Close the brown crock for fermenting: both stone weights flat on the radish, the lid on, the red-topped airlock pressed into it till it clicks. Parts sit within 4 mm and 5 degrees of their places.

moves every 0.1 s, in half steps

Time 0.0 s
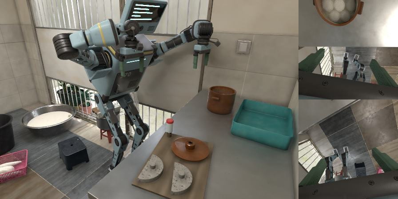C523 R478567482500600499428500430110e404531470 L577569535500600500428500430110e575527612

hold
R500494500e507512492 L500492500e509516496
R498478501e518526482 L498476501e519536489
R499462498499500498500e525526479 L501460502499500498500e520538482
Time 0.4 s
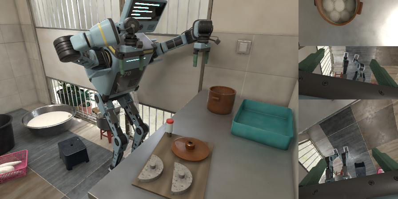C523 R478563482500600499428500430110e406534468 L577565535500600500428500430110e577530610

R500450500e528514484 L503450501e512528479
R498448501e527502491 L500448500e503516474
R500458500e519488498 L500458500e498508477
R501474497e505476502 L500474500e497494488
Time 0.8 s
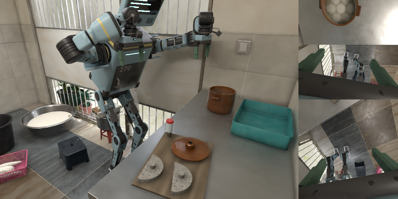C523 R478553482501600499428500430110e411535466 L577555535501600499428500430110e578534606

R501490497501500502500e496482502 L502494499501500502500e501492497
hold
R500506500
hold
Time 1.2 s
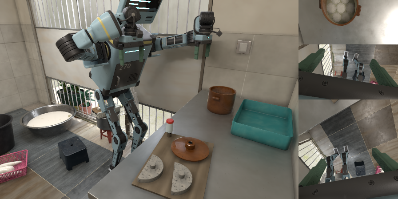C523 R478553482500600499428500430110e411533466 L577555535500600500428500430110e578533605

hold
hold
B501499500
B502497501
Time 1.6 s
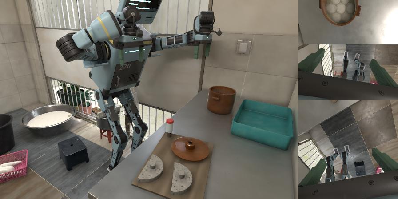C523 R478553482500600499428500430110e411532466 L577555535500600500428500430110e578533605

L499500498 B504494501
B505491502
B507488502
B508485503
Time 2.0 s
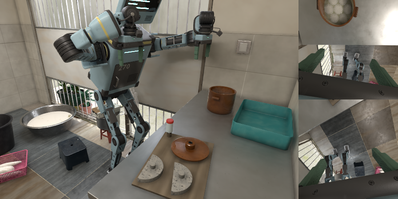C523 R478553478500600499429500430110e410532462 L576555531500600499429500430110e577533602

B510482504
B512480504
B513478504
B514476505
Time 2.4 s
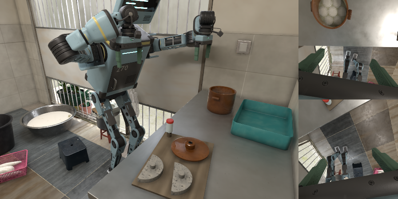C523 R477553468500600499429500429110e409532452 L574555523500600500429500429110e574533594

B515474506
B517472506
B518470506
B519468506
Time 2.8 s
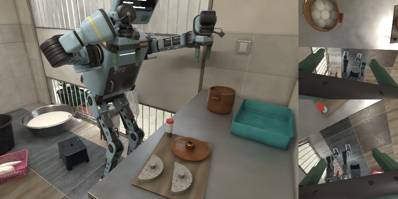C523 R475553455500600499431500428110e409532438 L572555511500600499431500428110e571533583

B520467507
B521465507
B521464508
B522463508
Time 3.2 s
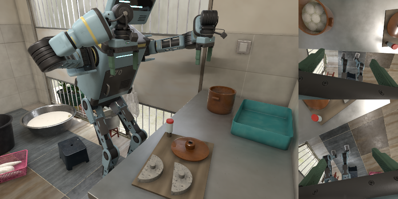C523 R474553438500600499432500426110e408532421 L570555497500600500432500426110e567533569

B523462508
B523461508
B523460508
B524459508
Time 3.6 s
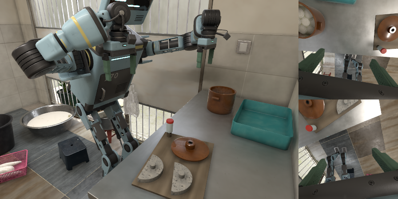C523 R473553420500600499434500425110e407532401 L567555481500600499434500425110e563533553

B524459508
B524460508
B524460508
B524460509
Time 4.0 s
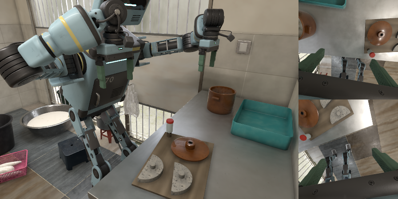C523 R473553401500600499436500423110e407532380 L565555464500600499436500423110e559533536

B523461509
B522462508
B522462507
B522463507
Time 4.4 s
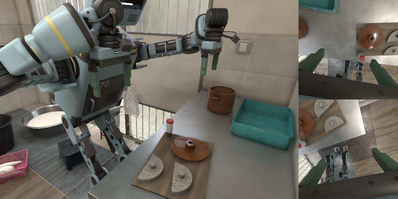C523 R472553383501600499438500422110e408532361 L563555449500600499438500422110e556533520

B521465507
B520466507
B519468507
B518470507
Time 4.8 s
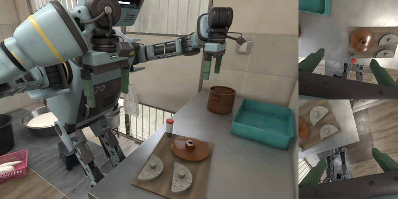C523 R473553367501600499440500420110e408532343 L562555435500600500440500420110e553533506

B517471506
B516473505
B515475505
B513478505
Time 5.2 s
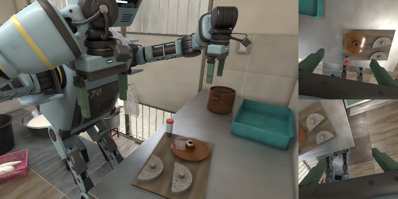C523 R473553355501600499441500419110e409532330 L562555424500600500441500419110e551533494

B511480504
B510483503
B509485503
B507488503
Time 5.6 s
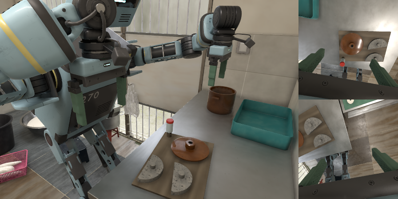C523 R474553347501600499442500419110e410532321 L561555417500600500442500419110e550533487

B506490502
B504493501
B502496501
hold
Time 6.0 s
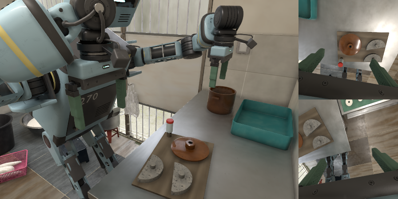C523 R474553345501600500442500419110e410532317 L561555415500600500442500419110e550533484

hold
hold
hold
hold
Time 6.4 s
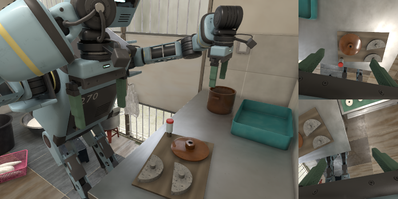C523 R474553345501600499442500419110e410532317 L561555415500600500442500419110e550533484

L483514493500500500460e501498502
L465530483500498500460e502498504
Re500500500 L449544476500498500460e497488504
L440554471500498500460e495480503
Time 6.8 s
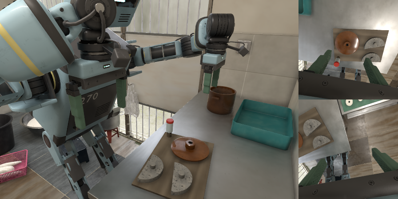C523 R474553345500600499442500419110e410532317 L553562411500600500443500418071e550532485

L432560468500498500471e497494488
L428564466e499514474
L425568465501498502500e499528470
L425564465e496526464
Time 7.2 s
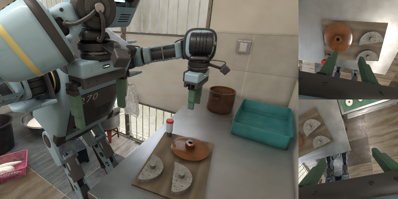C523 R474553345501600499442500419110e410533317 L538576404500600500444500417050e549533480

L425566465500498500500e494526459
L425566463e491524458
L425566465498496501500
L425564465
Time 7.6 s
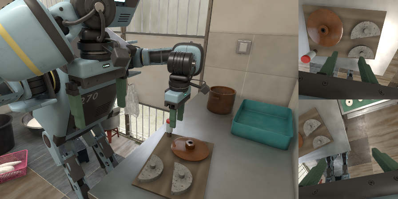C523 R474552345501600499442500419110e410532317 L523588397500600500446500416050e547539471

L425566465500498500500
L425564465500498500500
L431564467500498500500e477544447
L441564473500498500500
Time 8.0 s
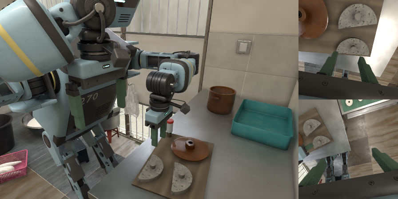C523 R474553345500600499442500419110e410533317 L506604389500600500447501415050e542547459

L460562481
L480554490
L494534496
L497512499
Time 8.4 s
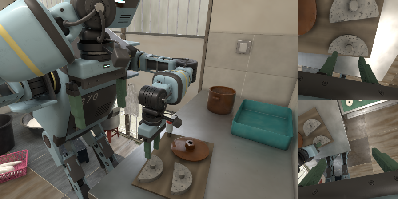C523 R474553345501600499442500419110e411533317 L502613388500600500447500415050e540554455

L500500500500498500500
hold
hold
L504522498
